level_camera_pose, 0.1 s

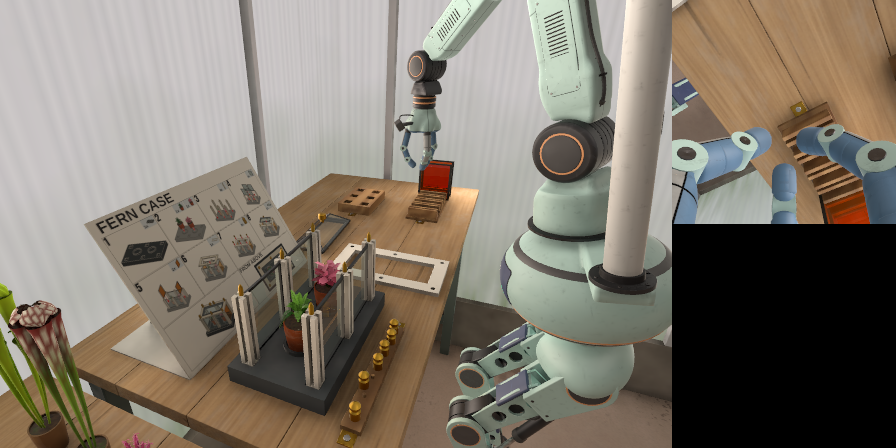R 228 300 1048, 0 100 -1, -12 1 99, 22, tips 0 -19 147, 16 10 147, -17 10 147. Base. Camera 504, -1 42 91, 100 2 0
R557575512500600499488501599022t500500500i500500500m500500500 B500500500

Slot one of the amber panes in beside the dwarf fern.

R563575525501600500499500600022
